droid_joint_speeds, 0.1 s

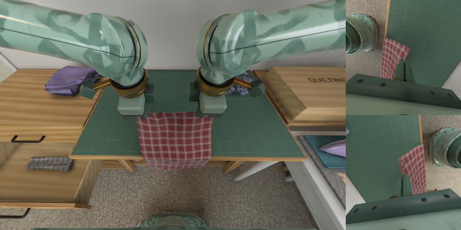R joints 125 29 -101 124 125 -96 32, 420 -81 990, 20 0 -98, -98 0 -20, 2. L joints 127 29 -104 125 124 -93 31, 417 86 988, 19 0 -98, 98 0 19, 2. Torso joints 253. Base. Head 0 52. Camera 178 0 1281, 62 0 -78, 0 -100 0

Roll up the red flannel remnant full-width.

[-0.32, -0.03, -0.08, -0.34, -0.49, 0.07, -0.26, 0.98, -0.34, -0.03, -0.07, -0.34, -0.51, 0.10, -0.21, 1.00, 0.000, 0.000, 0.000, 0.00, 0.00, 0.00]
